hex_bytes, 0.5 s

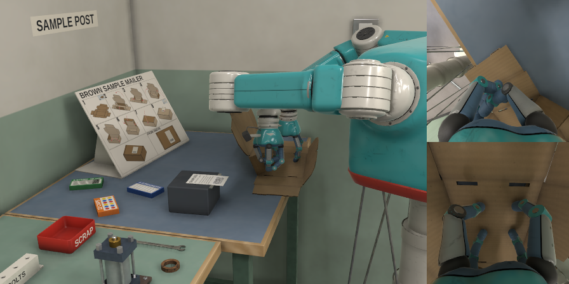R 227 539 1533, 0 100 0, 54 0 -84, 61, tips 0 -37 123, 39 0 123, 0 37 123, -38 0 123. L 137 503 1295, -3 97 -25, -100 -1 7, 0, tips 0 -25 78, -14 0 92, 0 1 107, -100 0 105. Base. Camera 554, -1 30 95, 100 4 0

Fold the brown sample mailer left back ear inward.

8008008008008008008CA8008008007F08007FF8008008008008008005B27C88A782171B53DFFF800800800800800800800800800817800819800800800
